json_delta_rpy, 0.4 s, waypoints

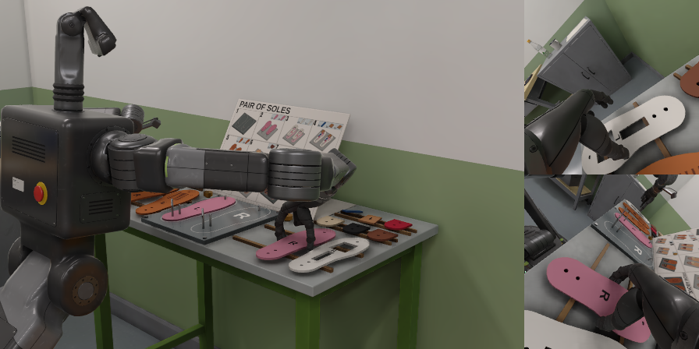R 436 -306 18, 0 0 -100, 0 100 0, 74, tips 16 3 125, 24 91 126, 6 93 125, -10 41 59, -22 41 53. L 435 423 46, 0 0 -100, 0 -100 0, 90, tips 15 6 124, 24 -100 125, 6 -100 125, -10 -40 66, -21 -39 60. Base. Camera -690 -1274 582, 70 67 -26, 69 -72 -1

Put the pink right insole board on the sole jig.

{"right": {"position": {"x": 0.4, "y": 0.6, "z": 11.4}, "rotation": {"roll": 0.4, "pitch": -0.4, "yaw": -0.2}, "grip": 0.62, "thumb": {"thumb_x": 0.0, "thumb_y": 20.6, "thumb_z": -1.0}, "index": {"index_x": -0.8, "index_y": -7.4, "index_z": 0.6}, "middle": {"middle_x": 0.0, "middle_y": -13.0, "middle_z": -0.8}, "ring": {"ring_x": -0.5, "ring_y": 1.2, "ring_z": -2.1}, "little": {"little_x": 0.2, "little_y": 0.3, "little_z": -0.7}}, "left": {"position": {"x": -0.2, "y": 0.4, "z": -0.1}, "rotation": {"roll": -0.1, "pitch": 0.0, "yaw": -0.2}, "grip": 0.95, "thumb": {"thumb_x": -0.2, "thumb_y": 0.6, "thumb_z": 0.4}, "middle": {"middle_x": 0.0, "middle_y": 0.2, "middle_z": 0.0}, "ring": {"ring_x": 0.0, "ring_y": 0.0, "ring_z": 0.4}, "little": {"little_x": -0.2, "little_y": -0.8, "little_z": 0.2}}, "base": {"forward": -0.4, "left": -0.4, "turn_left": 0.0}}
